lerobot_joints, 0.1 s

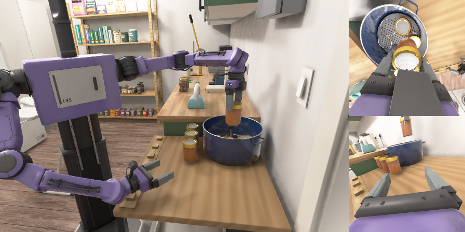R joints 37 12 102 67 -8 -41 66, 435 182 89, 3 100 0, 100 -3 0, 92. L joints 115 82 68 81 -49 -114 48, 470 563 278, -1 -1 -100, 19 -98 1, 72. Torso joints 813. Base. Camera 1022 -178 586, -75 55 -36, 60 80 -5
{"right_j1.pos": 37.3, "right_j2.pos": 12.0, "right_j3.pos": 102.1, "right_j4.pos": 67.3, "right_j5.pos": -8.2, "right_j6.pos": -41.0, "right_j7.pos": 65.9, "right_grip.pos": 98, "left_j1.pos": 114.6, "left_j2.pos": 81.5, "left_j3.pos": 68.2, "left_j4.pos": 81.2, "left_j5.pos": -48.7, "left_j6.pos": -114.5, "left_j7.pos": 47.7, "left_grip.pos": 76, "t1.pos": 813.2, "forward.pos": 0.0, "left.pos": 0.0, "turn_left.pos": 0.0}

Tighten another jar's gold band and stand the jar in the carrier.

{"right_j1.pos": 37.3, "right_j2.pos": 12.1, "right_j3.pos": 102.1, "right_j4.pos": 67.4, "right_j5.pos": -8.2, "right_j6.pos": -41.0, "right_j7.pos": 65.9, "right_grip.pos": 98, "left_j1.pos": 110.0, "left_j2.pos": 78.4, "left_j3.pos": 71.7, "left_j4.pos": 66.7, "left_j5.pos": -49.4, "left_j6.pos": -113.5, "left_j7.pos": 63.4, "left_grip.pos": 66, "t1.pos": 813.4, "forward.pos": 0.0, "left.pos": 0.0, "turn_left.pos": 0.0}
